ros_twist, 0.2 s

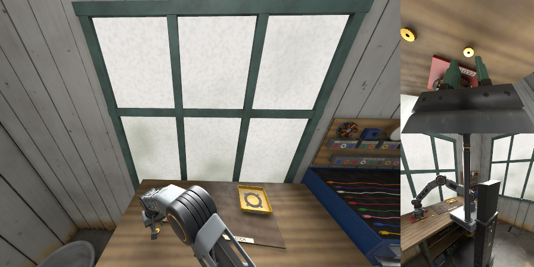R 413 405 61, 1 0 -100, -53 85 0, 32. Base. Camera 31 170 771, 89 3 -46, 4 -100 0

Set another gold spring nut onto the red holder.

twist: {linear: {x: -0.025, y: -0.001, z: -0.086}, angular: {x: 0.01, y: -0.01, z: 0.46}}
gripper: {position: 0.032}
cmd_vel: {linear: {x: 0.000, y: 0.000}, angular: {z: 0.00}}
